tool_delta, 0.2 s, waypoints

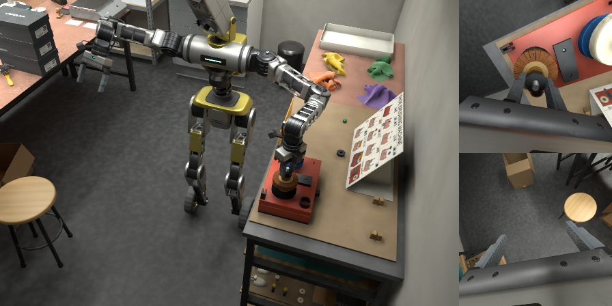R -525 881 1354, -32 82 -48, -84 0 55, 110. L 247 1029 1039, 0 100 0, 80 0 60, 36. Base. Camera 1232, 2 67 74, 100 -3 0

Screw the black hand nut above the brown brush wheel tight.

R500500500 L501500500500500507464 B500500500
